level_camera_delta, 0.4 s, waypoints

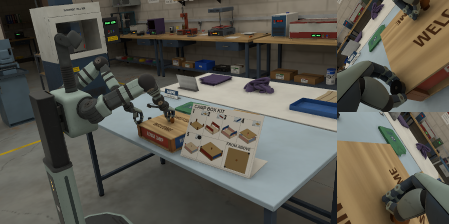R -65 708 1794, 1 100 3, 60 -3 80, 0, tips 10 36 100, 20 39 104, 3 41 104, -9 35 50. L -263 706 1809, -1 100 0, -65 -1 -76, 21, tips 13 -22 104, 19 -56 105, 5 -55 105, -8 -34 52. Base. Camera 1613, -3 34 94, 99 10 0

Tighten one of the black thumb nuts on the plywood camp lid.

R499504500499500500501t499500501i500500500m499504503r500500500 L500501501499576500485t502474490i499514495m500511495r500499497 B500500500
